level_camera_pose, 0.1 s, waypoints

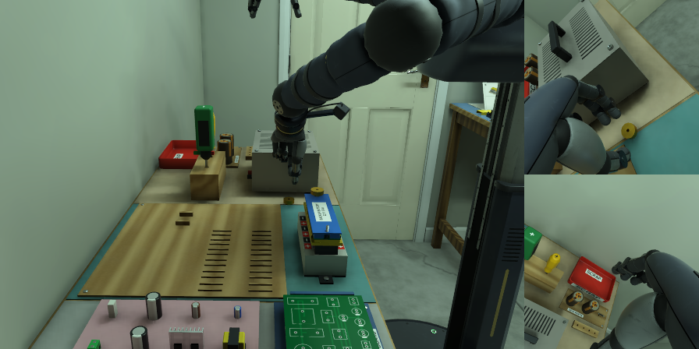R 35 -7 1182, 0 100 0, -100 0 6, 96, tips 15 -12 123, 21 106 124, 4 106 125, -13 107 122, -28 104 102. L 78 346 924, 0 100 0, -6 0 -100, 35, tips 15 -21 124, 24 -72 125, 6 -72 125, -10 -40 66, -22 -39 59. Base. Camera 430, 0 35 94, 100 -1 0
R509498546500600500400500506096t500500500i500500500m500500500r500500500l500500500 L520586481500600500494500400035t500500500i500500500m500500500r500500500l500500500 B500500500

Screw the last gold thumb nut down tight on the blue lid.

R509498545 L519589484500600500519500402036t501499499m499500500r500500499
